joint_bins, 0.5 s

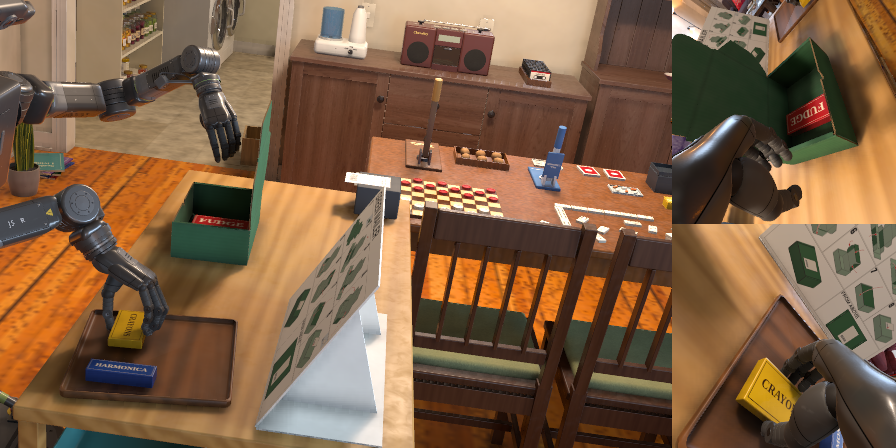R joints 79 75 -69 124 52 -74 43, 481 -338 28, 2 -21 -98, 100 8 0, 51, tips 15 12 124, 21 78 125, 4 78 125, -13 76 122, -27 74 109. L joints 77 60 -40 99 95 -84 -40, 525 294 142, 23 8 -97, -35 94 0, 30, tips 15 -24 124, 21 -69 126, 4 -69 125, -12 -70 121, -27 -72 109. Torso joints 182. Base. Camera 772 -1620 779, 2 93 -38, 99 2 12

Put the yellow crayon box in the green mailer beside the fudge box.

152 97 145 123 162 110 90 96 128 128 128 128 128 128 128 128 128 128 128 128 128 128 128 128 128 128 128 128 128 128 80 128 128 128 128 128 128 128 128 128 128 128 128 128 128 128 128 128 128 128
